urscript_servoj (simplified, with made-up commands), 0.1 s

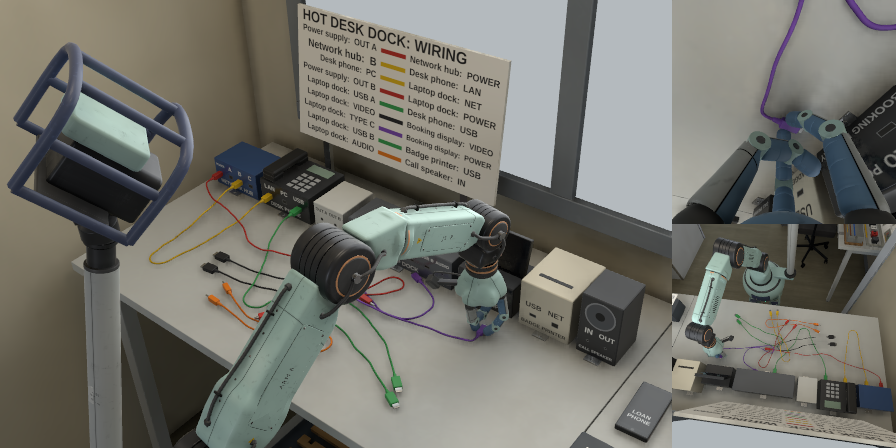R joints 10 26 72 3 67 -13, 582 -93 16, 1 0 -100, 100 4 1, 21, tips 0 28 102, 11 5 147, -13 7 147. Torso joints 41. Base. Camera -501 -759 1179, 59 56 -58, 65 -76 -7
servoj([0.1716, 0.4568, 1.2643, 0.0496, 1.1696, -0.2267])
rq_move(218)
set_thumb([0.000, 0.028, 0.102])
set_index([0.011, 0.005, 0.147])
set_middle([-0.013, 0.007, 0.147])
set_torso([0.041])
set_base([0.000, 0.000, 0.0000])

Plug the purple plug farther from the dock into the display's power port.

servoj([0.1719, 0.4340, 1.2879, 0.0497, 1.1684, -0.2272])
rq_move(245)
set_index([0.001, 0.004, 0.143])
set_middle([-0.003, 0.006, 0.143])
